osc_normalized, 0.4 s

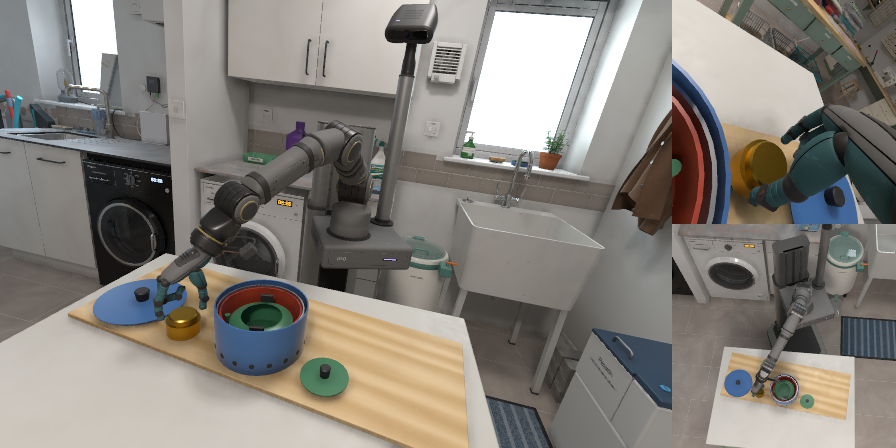R 503 -415 56, 0 0 -100, 45 -89 0, 39, tips 13 3 105, 13 72 106, 5 37 62. Camera 1037 -278 422, -92 22 -33, 19 97 12

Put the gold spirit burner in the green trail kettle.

[-0.001, -0.003, -0.030, 0.000, 0.000, 0.000, 0.03, 0.000, 0.015, 0.002, 0.000, -0.004, 0.003, 0.000, 0.000, 0.000]
